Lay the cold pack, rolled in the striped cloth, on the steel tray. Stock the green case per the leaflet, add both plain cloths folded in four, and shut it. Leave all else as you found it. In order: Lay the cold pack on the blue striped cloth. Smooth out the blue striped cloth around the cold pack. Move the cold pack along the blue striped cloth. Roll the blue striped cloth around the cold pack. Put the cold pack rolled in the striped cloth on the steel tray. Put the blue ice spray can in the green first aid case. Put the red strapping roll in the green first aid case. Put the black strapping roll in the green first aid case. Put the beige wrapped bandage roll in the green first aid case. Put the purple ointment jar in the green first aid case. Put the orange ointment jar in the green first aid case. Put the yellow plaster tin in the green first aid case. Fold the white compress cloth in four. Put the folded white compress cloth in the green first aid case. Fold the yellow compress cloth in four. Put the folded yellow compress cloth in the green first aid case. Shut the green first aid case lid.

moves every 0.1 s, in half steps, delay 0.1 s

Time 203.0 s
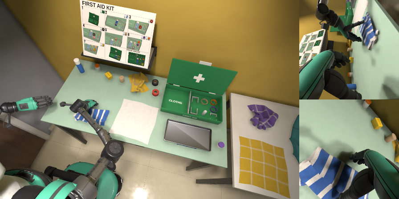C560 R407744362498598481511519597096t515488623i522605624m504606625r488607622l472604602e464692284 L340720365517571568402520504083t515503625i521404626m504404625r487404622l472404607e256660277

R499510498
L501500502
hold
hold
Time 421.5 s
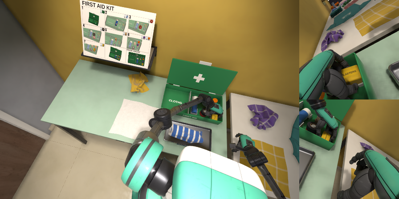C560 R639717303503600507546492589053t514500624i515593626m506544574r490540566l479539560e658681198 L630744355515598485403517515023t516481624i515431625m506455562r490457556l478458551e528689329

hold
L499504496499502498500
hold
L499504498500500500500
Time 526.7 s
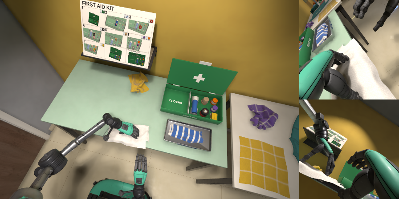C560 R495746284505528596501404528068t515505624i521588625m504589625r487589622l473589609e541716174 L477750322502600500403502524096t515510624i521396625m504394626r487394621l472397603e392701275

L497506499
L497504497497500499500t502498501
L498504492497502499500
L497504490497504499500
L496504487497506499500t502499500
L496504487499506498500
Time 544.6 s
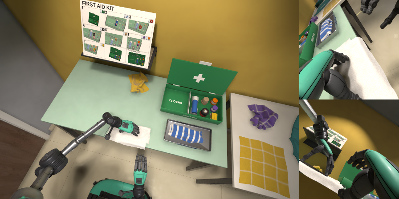C560 R495746284505528596501404528068t515505624i521588625m504589625r487589622l473589609e541716174 L477750325502600500401502516096t515512622i521396625m504393626r487394621l472397603e393701275

L501506502501496502500t501497501
L501506502501494502500t501497501
L499506503499492503500m499501500
L499506504498492501500
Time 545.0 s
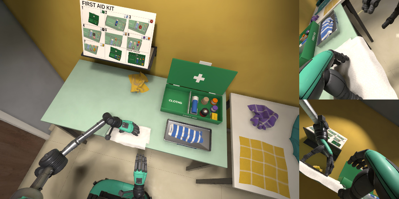C560 R495746283505528596501404528068t515505624i521588625m504589625r487589622l473589609e541716174 L477750325502600500401502513096t515510623i521396625m505393625r487394621l472397603e392701275

L499506504500492500500m499502500
L501504504500492500500m499502500
L501506502500492500500
L501506502500492500500
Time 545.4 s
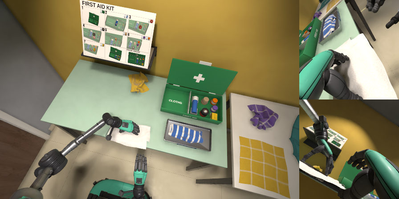C560 R495746284505528596501404528068t515505624i521588625m504589625r487589622l473589609e541716174 L477750326502600500400502507096t515510623i521396625m504394625r487394621l472397603e392702274

hold
hold
hold
hold
hold
hold
hold
hold
hold
Lm500500501
hold
hold
hold
hold
hold
hold
hold
hold
Lm500501500
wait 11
L499506498498502501500
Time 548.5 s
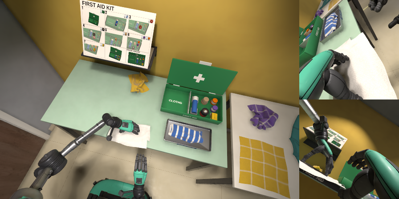C560 R495746284505528596501404528068t515505624i521588625m504589625r487589622l473589609e541716174 L477750326502600501400502505096t515510623i521396625m504394625r487394621l472397603e391702274

L499506496
L498506494500502500500m501500499
L498506492500502500500
L498506492m501500500
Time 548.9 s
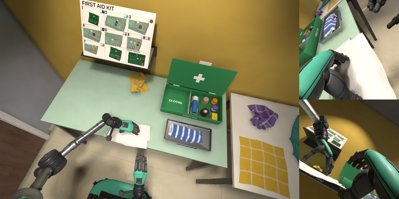C560 R495746284505528596501404528068t515505624i521588625m504589625r487589622l473589609e541716174 L477750325502600501400502507096t514510623i521396625m504394625r487394621l472397603e391702274

L498504494500502500500
Lm500500501
Lt503499500
hold
Lm500501500
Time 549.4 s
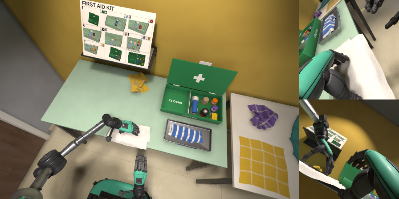C560 R495746284505528596501404528068t515505624i521588625m504589625r487589622l473589609e541716174 L477750325502600501400502508096t516509623i521396625m504393625r487394621l472397603e391702274

Lt502498501
Lt501498501
hold
L497506499m499501501
hold
Lt501499500
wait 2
L498506501498500501500t501499500m501502500
hold
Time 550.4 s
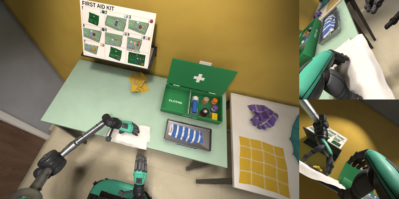C560 R495746284505528596501404528068t515505624i521588625m504589625r487589622l473589609e541716174 L477750325502600501400502508096t516509623i521396625m503393625r487394621l472397603e390702274

hold
Lt501499501
hold
Lt500498501
Lt500499500
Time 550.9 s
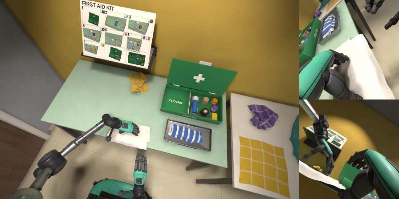C560 R495746284505528596501404528068t515505624i521588625m504589625r487589622l473589609e541716174 L477750325502600500400502508096t516509623i521396625m504394625r487394621l472397603e391702274

hold
hold
hold
Lm500501501
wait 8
R501500502t500505500i500495500m500496500r500496500l500498500 Lm500501500
R503502503500498500500t500506500i500494500m500495500r500495500l500497500
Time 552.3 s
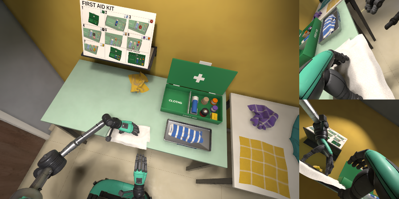C560 R495746284505528596501404528068t515505624i521588625m504589625r487589622l473589609e541716174 L477750325502600500400502508096t516509623i521396625m504394626r487394621l472397603e391702274

R504504507502496499500t500506500m500495500r500495500l500498500
R505504509502496499500t500505500i500495500m500495500r500495500l499501499
R508504510502496499500t500501500i500499500m501500500r500496500l499501498
R508504510503496501500t500508500i500495500m500498500r500497500l499499498
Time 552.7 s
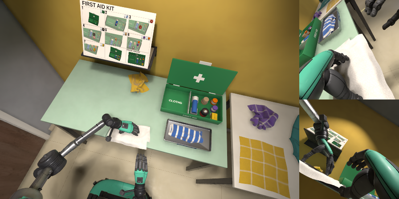C560 R496746285502527596500404527054t515512624i521581625m504582625r487582622l473583611e542716176 L477750325502600500400502508096t516509623i521396625m504394625r487394621l472397603e391702274

R508504510503496501500t500502500i500499500m500497500l499504498
R505504509502496499500t500508500i500495500m500497500l499499499
R505504509502496499500t500498500i500501500m500498500l500499500
R506506511503496501500t500498500i500501500
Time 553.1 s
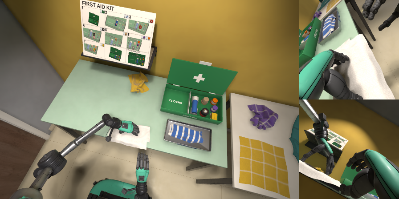C560 R497747287499525597499403525046t515517624i521578625m504580625r487580622l472583609e543716178 L477750325502600500400502508096t516509623i521396625m504394625r487394621l472397603e391702274

R506504511503494501500
R506504511502494499500
R508504510502496499500
R506502511502496499500
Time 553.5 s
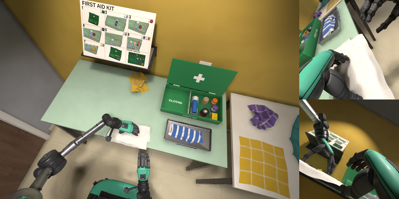C560 R498748289496523597499403523050t515515624i521579625m504580625r487580622l473582609e544716180 L477750325502600500400502508096t516509623i521396625m504394625r487394621l472397603e391702274

R506502511502496499500
R506504511502496499500
R506504511503496501500
R504504511
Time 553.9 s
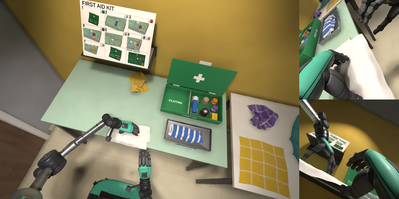C560 R500749291493521597498402521050t515514624i521579625m504579625r487580622l473582609e544716183 L477750325502600500400502508096t516509623i521396625m504394625r487394621l472397603e391702274

R504502511502498499500 Lm501501500
R504502511
R506502511
R504502511
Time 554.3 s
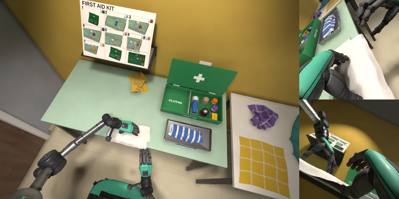C560 R500749294492520598498402520050t515514624i521579625m504579625r487580622l473582609e544716185 L477750325502600500400502508096t516509623i521396625m504394625r487394621l472397603e391702274

R504502511503498501500
R504502511
R506502511
R505502509
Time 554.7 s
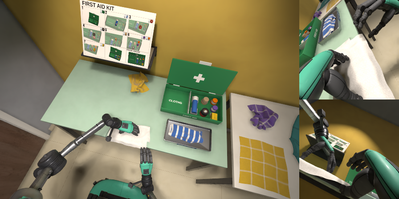C560 R501750296491519598498402519050t515514624i521579625m504579625r487580622l473582609e544717187 L477750325502600500400502508096t516509623i521396625m504394625r487394621l472397603e391702274

R504502511 Lm500501501
R502500512502498499500 Lt500498500
R504500511
R506502511
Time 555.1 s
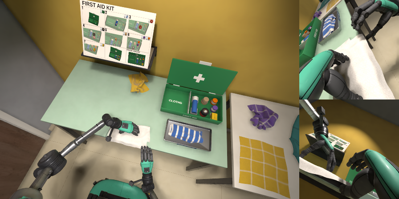C560 R502750298490518598498402518050t515514624i521579625m504579625r487580622l473582609e543717189 L477750325502600500400502508096t516508623i521396625m504393625r487394621l472397603e391702274

R504502511
R503500510501498502500
R502500506
R501502502500500500500
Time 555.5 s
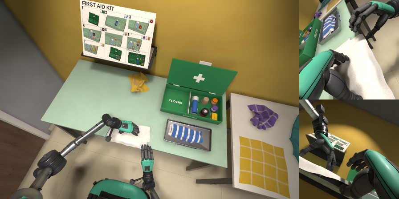C560 R503750300489518598498402518050t515514624i521579625m504579625r487580622l473582609e543717191 L477750325502600500400502508096t516508623i521396625m504393625r487394621l472397603e391702274

Lm499502500
R500500500
hold
hold
hold
hold
hold
Lm500502501
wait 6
Lm501501501
hold
hold
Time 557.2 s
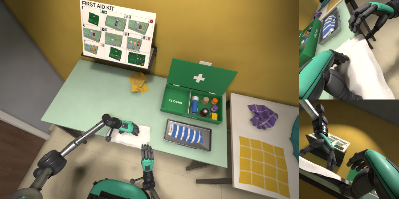C560 R503750300489518598498402518050t515514624i521579625m504579625r487580622l473582609e543717191 L477750325502600500400502508096t516508623i521396625m504394626r487394621l472397603e391702274

Lt500499501
Lm500502500
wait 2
Lm500501500
Lt500499500
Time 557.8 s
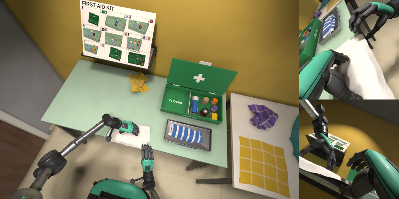C560 R503750300489518598498402518050t515514624i521579625m504579625r487580622l473582609e543717191 L477750325502600500400502508096t516508623i521396625m504394625r487394621l472397603e391702274

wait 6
Rt500501500i500498500m500498500r500498500l500498500
Rt500505500i500495500m500495500r500495500l500495500
Rr500495500l500495500
R501502502i500495500m500495500r500495500l500495500
Rt500504500i500495500m500495500r500495500l500495500 Lm500501501
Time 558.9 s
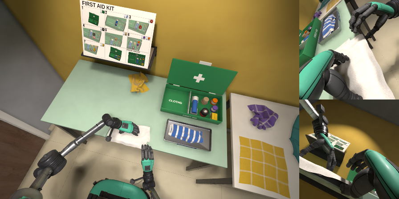C560 R503750300489518598498402518041t515518624i521575625m504575625r487576622l473577609e543717191 L477750325502600500400502508096t516508623i521396625m504394625r487394621l472397603e391702274

R500500500i500495500m500495500r500494500l500495500
Rt500504500i500495500m500495500r500495500l500495500
Rt500504500i500495500m500495500r500494500l500495500
Rt500504500i500495500m500495500r500494500l500495500 Lm500501500
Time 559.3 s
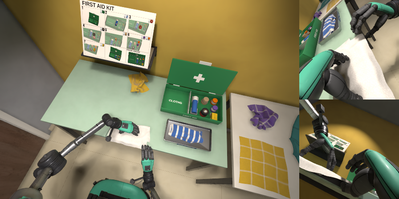C560 R503750300489518598498402518033t515522624i521569625m504570625r487570622l472572609e543717191 L477750325502600500400502508096t516508623i521396625m504394626r487394621l472397603e391702274

Rt500504500i500495500m500495500r500494500l500495500
Rt500504500i500495500m500495500r500494500l500495500
Rt500504500i500495500m500495500r500494500l500495500
Rt500505500i500495500m500495500r500494500l500495500
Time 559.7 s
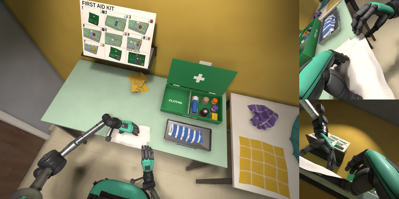C560 R503750300489518598498402518021t515527624i521563625m504563625r487562622l472565609e543717191 L477750325502600500400502508096t516508623i521396625m504394625r487394621l472397603e391702274

Rt500505500i500495500m500495500r500494500l500495500
Rt500505500i500495500m500495500r500494500l500495500
Rt500505500i500495500m500495500r500494500l500495500 Lt501500500
Rt500505500i500495500m500495500r500494500l500495500
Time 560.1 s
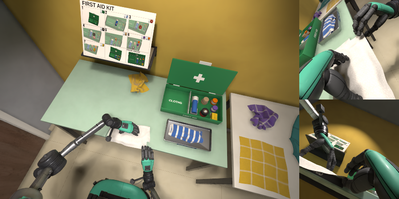C560 R503750300489518598498402518009t515533624i521557626m504556625r487554622l472559609e543717191 L477750325502600500400502508096t516508623i521396625m504394625r487394621l472397603e391702274

Rt500505500i500494500m500495500r500494499l501495500
Rt500505500i500494500m500495500l501495500
Rt500505500i500494499m500495500l500495500
Rt499506500m500495500r500499500l500496500
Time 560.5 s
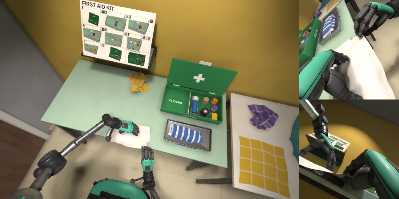C560 R503750300489518598498402518000t516537625i521551626m504551626r487548621l473553609e543717191 L477750325502600500400502508096t516508623i521396625m504394625r487394621l472397603e391702274

Rt500507500
Rt500508499m500499499
Rt501515495i499492497m500496498
Rt501518493i499490496m501495497
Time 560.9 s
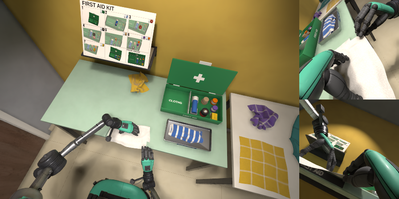C560 R503750300489518598498402518000t515538626i521551626m504548626r487547621l472549609e543717191 L477750325502600500400502508096t516509623i521396625m504394625r487394621l472397603e391702274

Rt501516494 Lt500499500
hold
R501502502
hold
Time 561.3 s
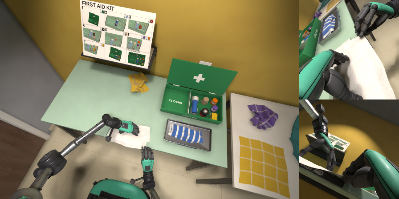C560 R503750300489518598498402518000t515539626i522548625m505547625r487547621l472549609e543717191 L477750325502600500400502508096t516508623i521396625m504394625r487394621l472397603e391702274

R499502503t501517494i498492497m500496498
Rt502519493i498491497
Rt502521492i498490496m500495498
Rt503523491i498488495m500494497
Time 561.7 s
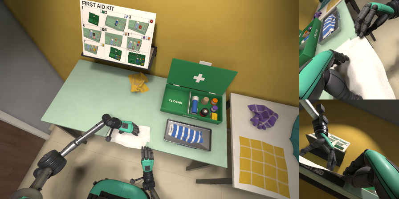C560 R503751300489518598498402518000t515540625i522549625m504547626r487547621l472549609e543717191 L477750325502600500400502508096t515509623i521396625m504394625r487394621l472397603e391702274

R501500502t503525489i498487494
Rt503527488i498486493m501493496
Rt504528487i497485493
hold
hold
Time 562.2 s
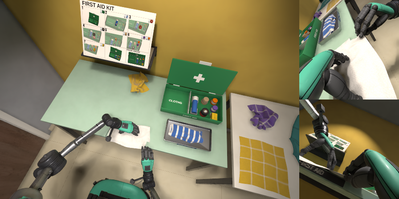C560 R503751300489518598498402518000t514542624i521549625m504548626r487547621l472549609e543717191 L477750325502600500400502508096t515509623i521396625m504394625r487394621l472397603e391702274

Rt503521491i499487494m500493496
Rt502514495i499491496m500495497
Rt502513496i499492497m500496498
Rm501496498
hold
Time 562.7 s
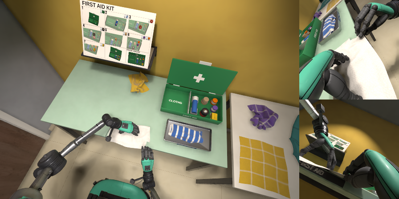C560 R503751300489518598498402518000t514542625i522550626m503548626r487547621l472549609e543717191 L477750325502600500400502508096t515509623i521396625m504394625r487394621l472397603e391702274

hold
hold
Rt502513495
hold
hold
hold
hold
Lt501500500
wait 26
L500492500500500500500t500488503i500503500m500504500r500504500l500503502
L498482501500498500500t500484502i500509500m500509500r500510500l500507504
Rt502514495i498490496 L498464501499496498500t499483501i500511500m500512500r500513500l500510505
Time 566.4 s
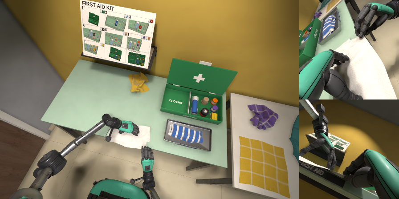C560 R503751300489518598498402518000t514542625i522550625m503548626r487547621l472549609e543717191 L477750324502600500400502508096t516507623i521397625m504395625r487395621l472398603e390702274

Rt503517493i498489495m501495497 L495452497499494498500m500512500r500513500l500510504
Rt503519492i498488495m501494497 L491450497499484496500t499492500i500508500m500512500r500513500l501510503
Rt503517493 L486458496500472494500t500499500i500512500m500512500r500513500l501508501
Rt502512496i500491497m501495498 L479466494500466494500i500512500m500511500r500505500l500506500
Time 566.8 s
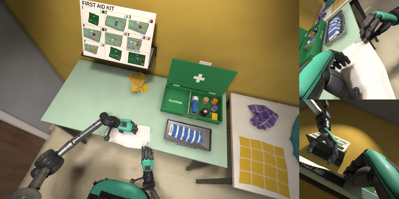C560 R503751300489518598498402518000t514543624i520550626m503548626r487547621l472549609e543717191 L475740324504600500400504498062t515489624i521411626m504411625r487413621l473412609e384702273

Rt503514495i500490496 L474470492502466493500t500499500i500504500m500505500r500505500l500505500
Rt503513496 L472472490502466493500t500497500i500503500m500504500
Rt502514495 L471476488500466494500i500503500m500501500
Rt502513495 L472480490499466492500t501487499i499509499m500504499
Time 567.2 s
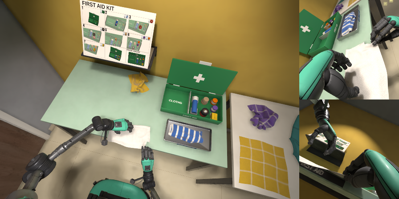C560 R503751300489518598498402518000t514542625i522550626m504548626r487547621l472549609e543717191 L470733322509600503404510473052t515487624i521420626m504420625r487420621l473418609e374704268

L471486488502466493500t500498500i500502500m500501500
L473490488506468492500t500501500i500498500
Rt502514495m501495497 L477492489508468491500
Rt502513495 L479492488510468492500
